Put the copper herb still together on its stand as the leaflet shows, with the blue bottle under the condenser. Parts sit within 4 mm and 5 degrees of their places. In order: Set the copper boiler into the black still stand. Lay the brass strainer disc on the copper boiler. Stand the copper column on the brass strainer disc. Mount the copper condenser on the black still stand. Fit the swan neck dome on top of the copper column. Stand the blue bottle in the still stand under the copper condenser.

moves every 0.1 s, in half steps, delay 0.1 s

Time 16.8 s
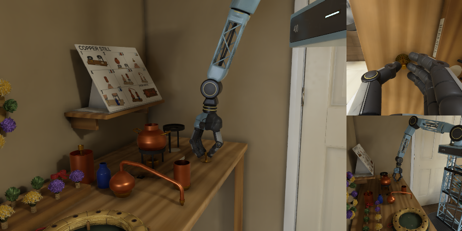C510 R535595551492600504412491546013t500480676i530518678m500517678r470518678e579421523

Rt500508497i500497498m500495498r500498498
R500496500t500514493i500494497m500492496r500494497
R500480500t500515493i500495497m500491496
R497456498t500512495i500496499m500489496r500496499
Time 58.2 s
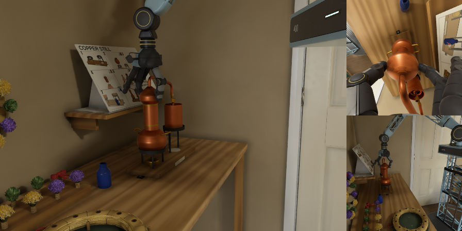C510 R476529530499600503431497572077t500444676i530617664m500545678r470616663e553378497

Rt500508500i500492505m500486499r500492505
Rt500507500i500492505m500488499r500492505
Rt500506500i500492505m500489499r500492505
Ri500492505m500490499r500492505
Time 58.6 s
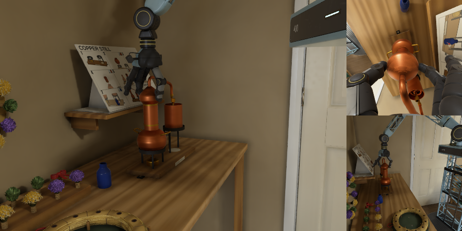C510 R476529530499600503431497572078t500444676i530607670m500546678r470607670e553378497

Ri500492505r500492504
Ri500494503r500494503
Rt500507500r500495502
hold
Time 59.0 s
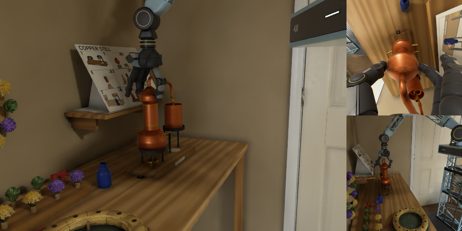C510 R476529530499600503431497572078t500444676i530598675m500546678r470598675e553378497

Ri500498501r500497501
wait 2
R500500500500502500500
R500500500500504500500
R500500500500504500500
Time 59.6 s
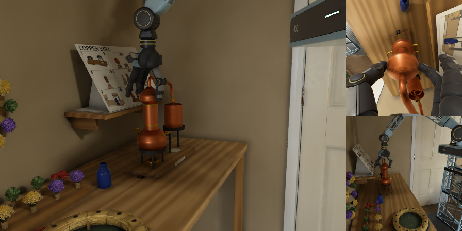C510 R476529530499600503431497573078t500444676i530596676m500546678r470595676e553378497

R500500500500504500500
R500498500499502502500
R500500500497502501500
R501500503496500502500
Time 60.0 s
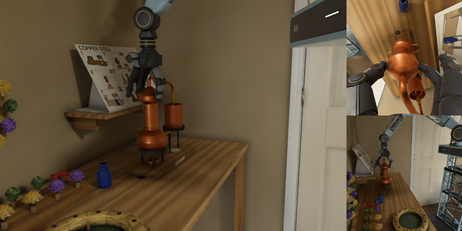C510 R476529530498600503433497574078t500444676i530596676m500546678r470595676e553378497

R501500503496500502500
R502500501493500503500e520512517
R502500501e520514517
R502500501496500502500e514508511
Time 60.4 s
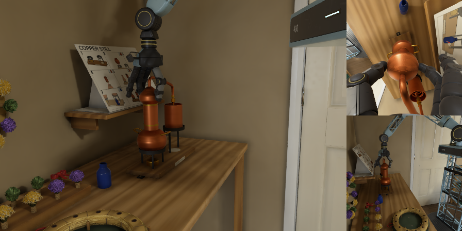C510 R477530531497600499433499574078t500444676i530596676m500546678r470595676e556380500

Re504502505
hold
hold
hold
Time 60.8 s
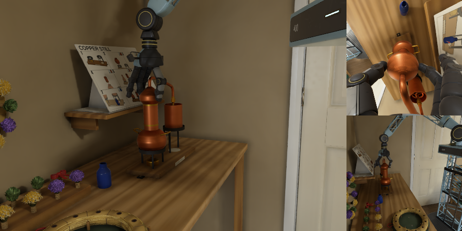C510 R477530531496600498433499574078t500444676i530596676m500546678r470595676e557380501

R500500500t500505500i500499500m500492499
Rt500502500i500499500m500497500
Rt500499500i500501500m500501500
Rt500500499i500501500
hold
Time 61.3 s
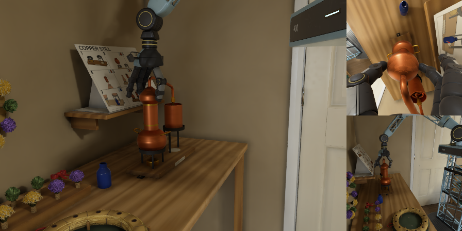C510 R477530531496600498433499574080t500444676i530596676m500548678r470595676e557380501

Rt500499500m500501500
Rt500498500m500503500
Rt500494500i500509495m500509500r500510495
Rt500491500i500516491m500513500r500517491
Rt500488500i500520487m500514499r500517490
Rt500487500i500518487m500512499r500516489
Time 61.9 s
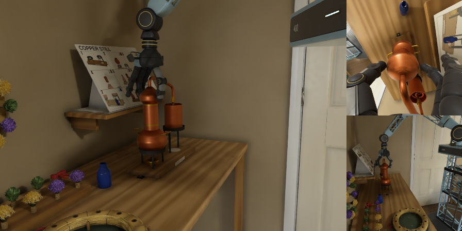C510 R477530531496600498433499574093t500439675i530604672m500556679r470603672e557380501

Rt500488500i500513490m500511499r500513491
Rt500492500i500508493m500511500r500511492
Rt500488500i500504496m500512500r500506495
Rt500487500m500512500
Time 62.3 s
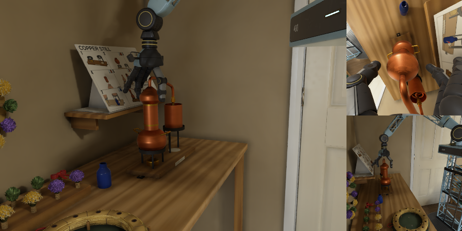C510 R477530531496600498433499574122t500425676i530622659m500571678r470622659e557380501

Rt500489501i500502499m500510500r500501498
Rt500491501m500508501r500504496
Rt500495500m500506501
Rm500506500r500505496
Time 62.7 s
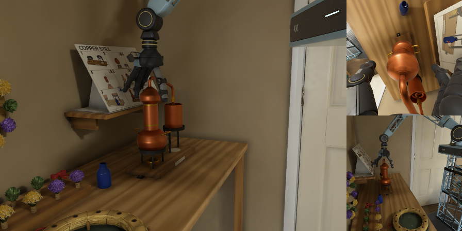C510 R477530531496600498433499574150t500411676i530625656m500585678r470620661e557380501

R500490500t500502499m500495499
R500474500t500505499m500490499r500503497
R500452500t500508500m500489500
R500434500t500510500m500491500
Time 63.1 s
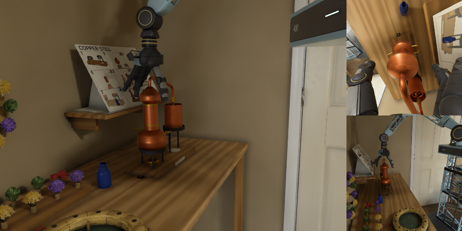C510 R477527531496600498433499574144t500413676i530625657m500580678r470624657e558377500

R501424498t500510500m500491500e524460480
R500422500t500508500m500489500e527462479
R502432497t500507499m500489500e525468482
R498446492496502502500t500507499m500489500
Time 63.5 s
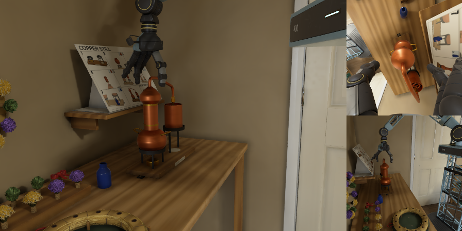C510 R477513531496600498433498574123t500423677i530625657m500570678r470625657e562371496

R499468478491504506500t500507499m500489500
R496488460487508513500t500508500m500489500
R495504443483512520500t500509500m500489500
R489514430479514527500t500509500m500488500
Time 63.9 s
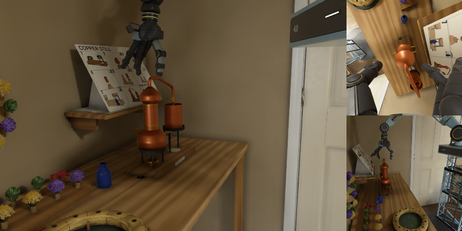C510 R476506526491599494435499576102t500431676i530625657m500557678r470625657e567367495

R487522424478516529500t500510500m500488500
R486526423478518529500t500509500m500495500e560530536
R483528424478520529500t500510500m500495500e558536540
R480530425480520530500t500509500
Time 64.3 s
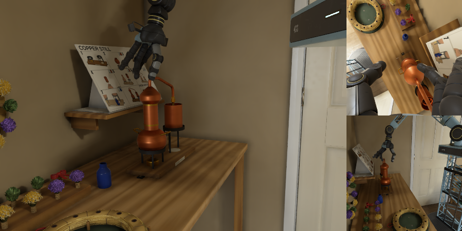C510 R473509512472594483444498583079t500441676i530625657m500544678r470625657e577369499

R479532427481522531500t500509500m500498500
R476536427484524530500t500510500
R479540431487526529500t500505500i500499501m500490499r500498502
R480544436490526529500t500501500i500500499m500499500r500500501
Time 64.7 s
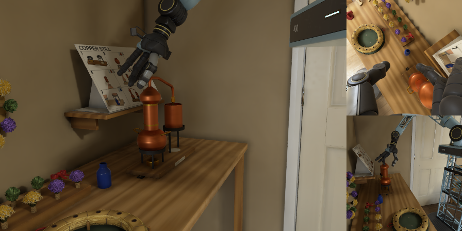C510 R467517495448583478460499592065t500453676i530625657m500542678r470625657e585379507

R483546443490528529500t500502500
R486550450490528529500
R492554455492530528500i500503497m500503500
R495558462495530527500t500502500i500503497r500501499
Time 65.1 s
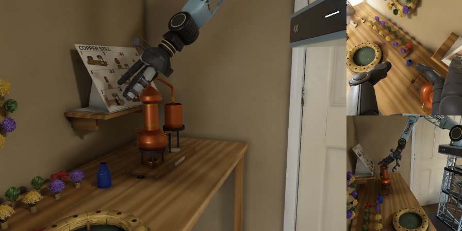C510 R464525485432572484476499597062t500454676i530620661m500540678r470624658e587390513

R498564468498530527500i500503497m500501500e495618544
R503570476498530527500e478618536
R504572481498532527500i500503497r500502498e460618527
R506574483501532526500i500506495e444616520
